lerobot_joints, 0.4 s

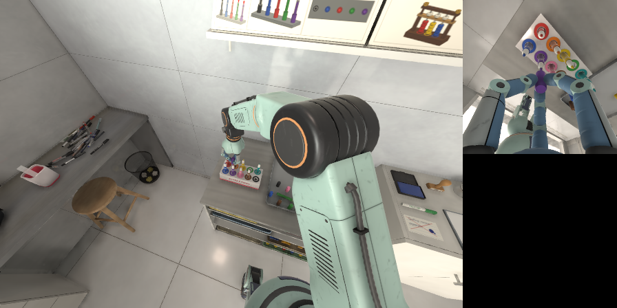R joints -38 40 84 -4 51 116, 448 356 192, 0 1 -100, 24 -97 -1, 12, tips 0 -12 146, 12 8 146, -13 7 146. Torso joints 302. Base. Camera 41 233 787, 58 19 -79, 31 -95 0
{"j1.pos": -37.7, "j2.pos": 40.0, "j3.pos": 84.0, "j4.pos": -3.8, "j5.pos": 51.1, "j6.pos": 115.9, "grip.pos": 8, "thumb_x.pos": 0.0, "thumb_y.pos": -12.4, "thumb_z.pos": 146.0, "index_x.pos": 12.4, "index_y.pos": 7.8, "index_z.pos": 145.7, "middle_x.pos": -12.6, "middle_y.pos": 7.0, "middle_z.pos": 146.0, "t1.pos": 302.2, "forward.pos": 0.0, "left.pos": 0.0, "turn_left.pos": 0.0}

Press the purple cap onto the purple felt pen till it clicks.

{"j1.pos": -37.3, "j2.pos": 42.8, "j3.pos": 85.5, "j4.pos": -3.8, "j5.pos": 46.1, "j6.pos": 115.8, "grip.pos": 0, "thumb_x.pos": 0.0, "thumb_y.pos": -1.4, "thumb_z.pos": 140.5, "index_x.pos": -2.8, "index_y.pos": -0.2, "index_z.pos": 136.7, "middle_x.pos": 2.4, "middle_y.pos": -1.0, "middle_z.pos": 137.3, "t1.pos": 302.1, "forward.pos": -0.2, "left.pos": -0.2, "turn_left.pos": 0.0}
